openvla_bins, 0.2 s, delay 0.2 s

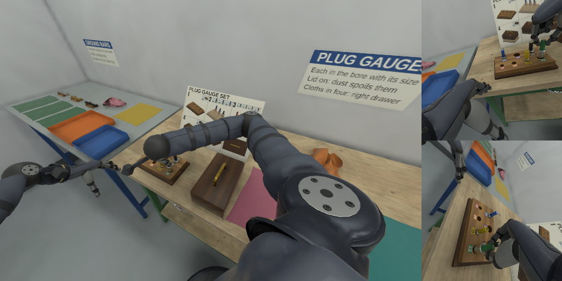R -180 91 592, 19 62 76, -58 -55 60, 2, tips 15 35 123, 16 60 125, 7 45 63, -10 42 56, -22 42 51. L -424 165 579, 33 73 60, -17 67 -72, 96, tips 15 12 123, 21 -106 124, 4 -106 125, -13 -107 122, -28 -104 102. Base. Head -41 41. Camera 1451, 0 -75 -66

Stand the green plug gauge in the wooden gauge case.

128 130 130 128 128 128 0 128 128 128 128 128 128 128 128 128 128 128 128 128 128 128 128 128 128 128 128 128 255 128 128 128 128 128 128 128 128 128 128 128 128 128 128 128 128 128 128 128 128
